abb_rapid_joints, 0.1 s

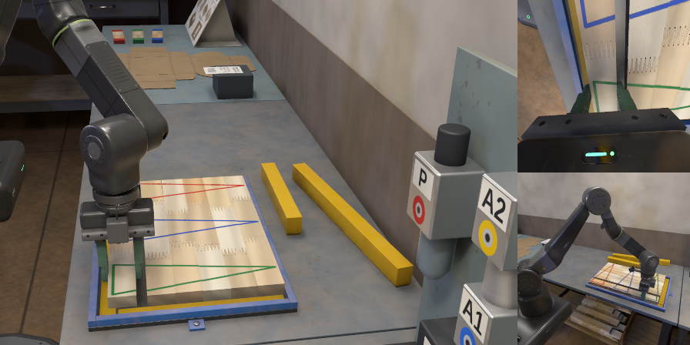R joints 46 54 78 0 48 -137, 400 -446 27, 0 0 -100, 100 1 0, 42. Torso joints 501. Base. Camera 447 -1388 619, 17 90 -41, 98 -17 2
MoveAbsJ [45.9,53.6,77.6,0.0,48.4,-136.6], vmax, fine, tool0;
g_MoveTo 42.2;
Set_torso [500.5];
Set_base [0.0,0.0,0.0];

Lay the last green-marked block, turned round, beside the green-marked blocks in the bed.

MoveAbsJ [45.8,53.6,77.9,0.1,48.4,-136.5], vmax, fine, tool0;
g_MoveTo 57.2;
